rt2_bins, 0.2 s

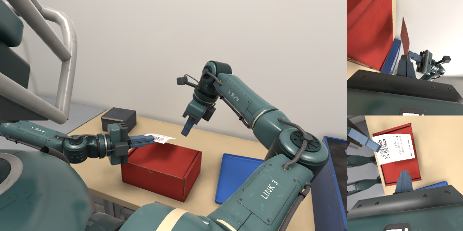R 551 -63 184, 0 38 -93, 100 0 0, 0. L 487 29 165, 73 -68 -9, 13 0 99, 0. Base. Camera -77 -280 561, 83 34 -44, 39 -92 2

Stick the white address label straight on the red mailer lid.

0 128 128 128 128 128 128 255 125 124 128 128 128 128 255 128 128 128
